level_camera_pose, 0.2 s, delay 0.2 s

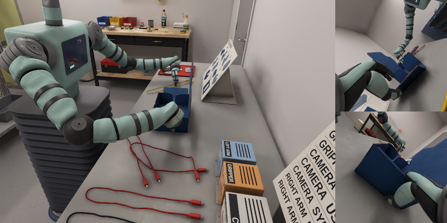R 32 519 736, 6 98 19, 22 -20 96, 4, tips 12 33 102, 18 48 104, 4 50 104. L 52 468 1138, 11 73 -67, 1 68 74, 32, tips 12 -17 104, 18 -61 105, 4 -62 106. Base. Camera 532, 0 50 86, 100 -1 0
R508630434506598519522480596004t500500500i500500500m500500500 L513617534511573433501568574032t500500500i500500500m500500500 B500500500

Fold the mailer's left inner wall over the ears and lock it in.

R508633434505598518522481596001t505523488i499483492m500491496 L513623526511573433501568574019t501490499i500508499m500506499
